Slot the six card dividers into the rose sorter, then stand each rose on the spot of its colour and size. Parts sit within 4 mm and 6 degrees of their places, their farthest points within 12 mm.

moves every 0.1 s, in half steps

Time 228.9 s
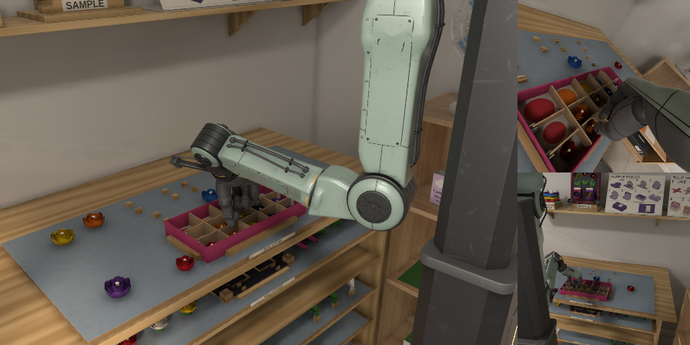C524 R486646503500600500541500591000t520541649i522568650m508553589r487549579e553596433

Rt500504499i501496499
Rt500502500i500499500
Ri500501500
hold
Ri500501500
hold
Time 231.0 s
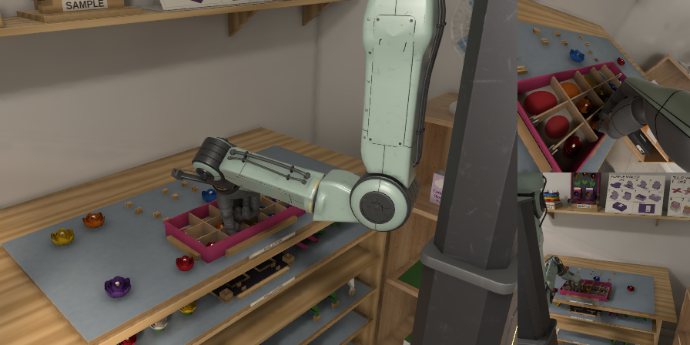C524 R487652502499600500541500591000t519545649i522568650m508553589r487549579e554596432

R501476498
R501462498
R511452496
R522450491
R527468488
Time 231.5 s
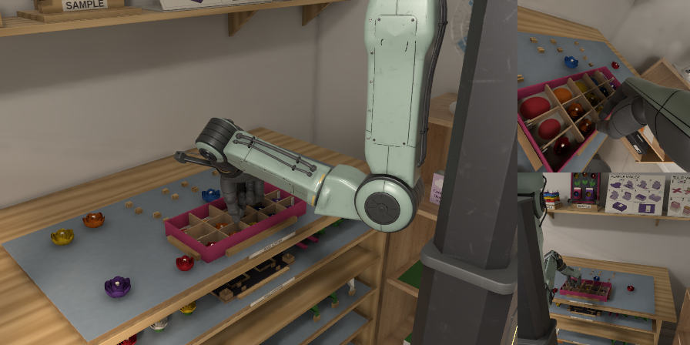C524 R490641501499600500541500591000t519544649i522568650m508553589r487549579e556595431

R526488489
R518500493
hold
hold
hold
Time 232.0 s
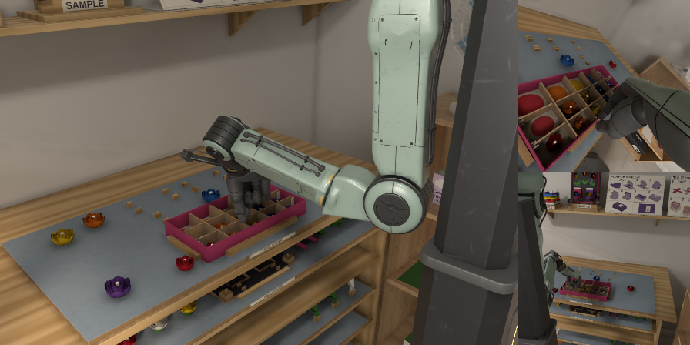C524 R493641499500600500541500591000t519544649i522568650m508553589r487549579e560595429

R482502487498490499500t501499500i500501500
R467504475498478499500t500495500i499505500
R455506466500472500500t500492500i499508500
R450508460500468500500t500490500i499510500
R447508457500466500500t500489500i498511500
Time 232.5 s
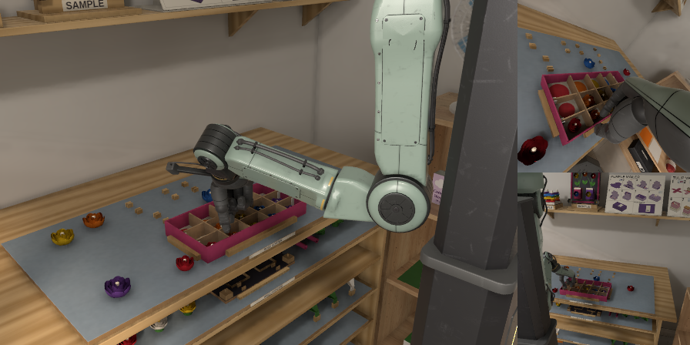C524 R482642491501600500519500598010t519535649i521577650m508553589r487549579e560595431

R446506459499466502500t500489500i498511500
R446506459499466502500t500488500i499511500
R446506459499466502500t500491500i499509500
R447508460499466502500
R451510463499468502500i500502500
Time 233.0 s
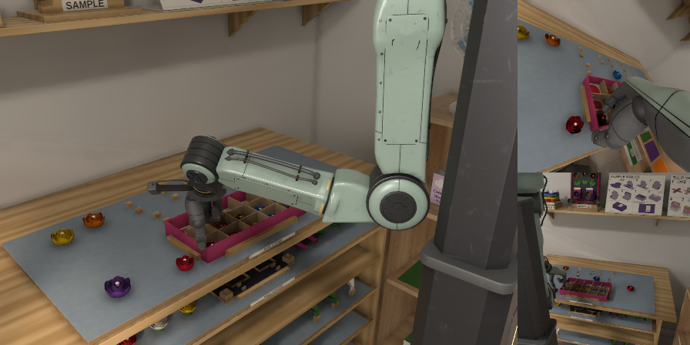C524 R468644480501600500487500599031t519522649i519591650m508553589r487549579e560595433

R462512471499476502500
R473514479499484502500
R486510489499492502500
hold
hold
